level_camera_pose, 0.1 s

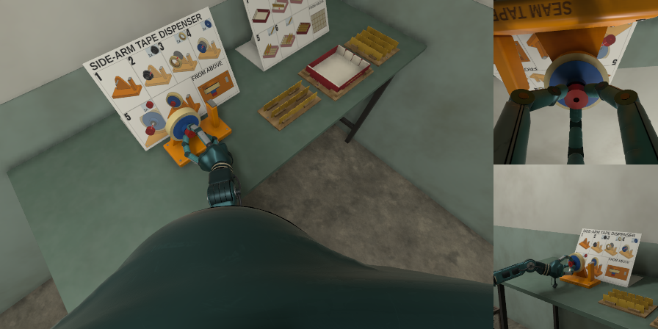R -164 596 432, -65 -1 76, -63 -56 -54, 26, tips 0 -21 151, 19 11 152, -18 11 152. Base. Camera 706, 0 88 48, 100 0 0
R459649358435499576437444446026t500500500i500500500m500500500 B500500500

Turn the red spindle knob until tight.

R459649358435500576463413468011t500520490i472483481m528484481
